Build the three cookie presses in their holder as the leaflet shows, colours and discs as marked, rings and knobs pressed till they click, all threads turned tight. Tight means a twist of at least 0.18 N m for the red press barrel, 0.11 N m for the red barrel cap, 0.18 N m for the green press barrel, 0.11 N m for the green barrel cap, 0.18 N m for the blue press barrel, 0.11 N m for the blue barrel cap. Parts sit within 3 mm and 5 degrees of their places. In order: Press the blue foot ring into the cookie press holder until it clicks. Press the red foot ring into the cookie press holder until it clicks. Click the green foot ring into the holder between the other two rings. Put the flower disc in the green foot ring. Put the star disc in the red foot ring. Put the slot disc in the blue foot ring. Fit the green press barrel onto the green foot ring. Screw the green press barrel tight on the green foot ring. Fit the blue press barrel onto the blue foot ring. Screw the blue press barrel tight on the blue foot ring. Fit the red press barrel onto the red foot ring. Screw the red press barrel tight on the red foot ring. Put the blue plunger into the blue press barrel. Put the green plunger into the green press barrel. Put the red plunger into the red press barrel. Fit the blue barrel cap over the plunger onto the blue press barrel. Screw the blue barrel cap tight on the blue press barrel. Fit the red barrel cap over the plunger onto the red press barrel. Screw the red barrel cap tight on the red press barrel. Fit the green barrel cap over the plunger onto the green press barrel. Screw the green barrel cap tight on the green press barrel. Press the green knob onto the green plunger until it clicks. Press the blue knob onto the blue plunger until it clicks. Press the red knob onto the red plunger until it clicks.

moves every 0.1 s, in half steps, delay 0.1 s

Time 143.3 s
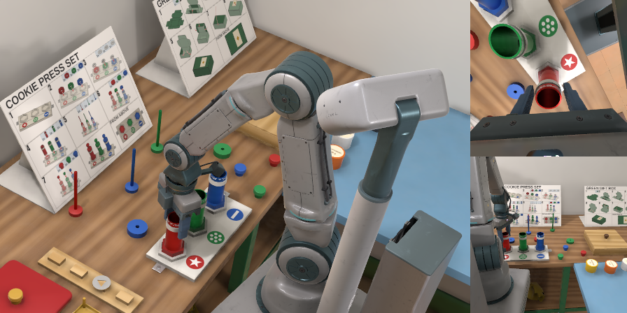C540 R509818553500600500568500427053e554690523

R500500500500400500500
R500500500500400500500
R500500500500398500500
R500500500500398500500
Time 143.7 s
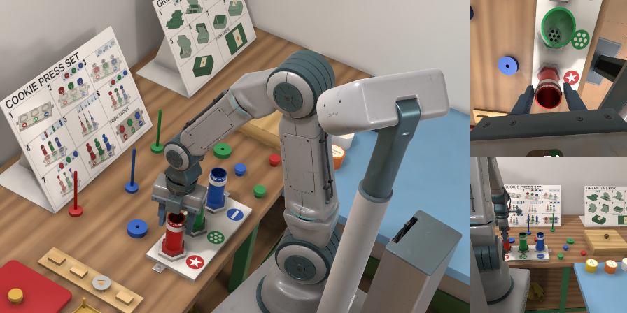C540 R509818553500600500598500480053e555690524

R500500500500398500500
R500500500501400498500
R500500500501400498500
R500500500500398500500
